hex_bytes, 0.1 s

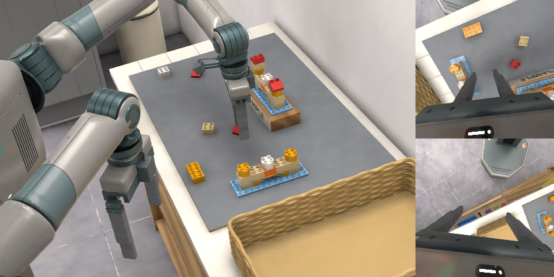R -235 892 914, 0 100 0, 27 0 96, 128. L -47 1073 1419, 1 100 0, -15 0 99, 50. Base. Camera 1931, -8 61 79, 99 13 0

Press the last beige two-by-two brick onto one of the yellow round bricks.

8008008008008008000008918FE84080C80A86B9B8800800800
